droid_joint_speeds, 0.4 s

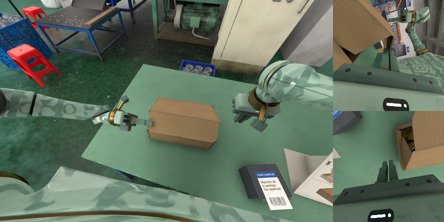R joints 82 50 -84 122 108 -107 105, 417 -199 210, 13 1 -99, 0 100 1, 5. L joints 74 58 -119 102 -145 -61 110, 352 125 179, -1 -100 1, -46 1 89, 2. Torso joints 382. Base. Head 11 54. Camera 122 14 608, 57 12 -81, 20 -98 0

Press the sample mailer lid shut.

[0.17, -0.76, -0.17, -0.40, 0.24, -0.07, 0.40, 1.00, -0.23, -0.09, 0.26, -0.23, -0.12, -0.08, -0.97, 0.98, 0.000, 0.000, 0.000, 0.000, 0.00, 0.00]
